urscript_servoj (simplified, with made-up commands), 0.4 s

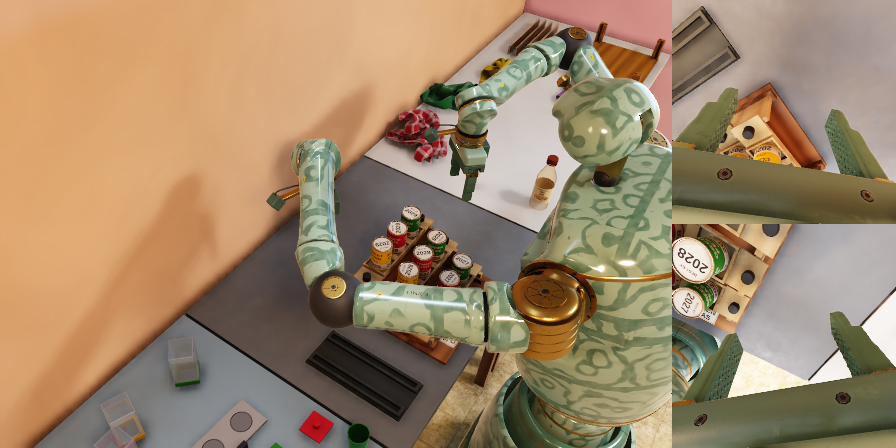R joints 123 45 -106 125 -109 96 3, 424 -172 222, -1 0 -100, 71 -71 0, 80. L joints 95 30 -71 84 128 -130 -36, 584 169 221, 0 0 -100, 71 -71 0, 80. Torso joints 215. Base. Camera 38 891 1142, 41 -59 -70, -81 -58 2
right: servoj([2.1505, 0.7924, -1.8568, 2.1896, -1.9054, 1.6812, 0.0520])
right: rq_move(70)
left: servoj([1.6596, 0.5219, -1.2443, 1.4717, 2.2297, -2.2648, -0.6271])
left: rq_move(70)
set_torso([0.215])
set_base([0.000, 0.000, 0.0000])

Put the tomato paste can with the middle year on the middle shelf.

halt
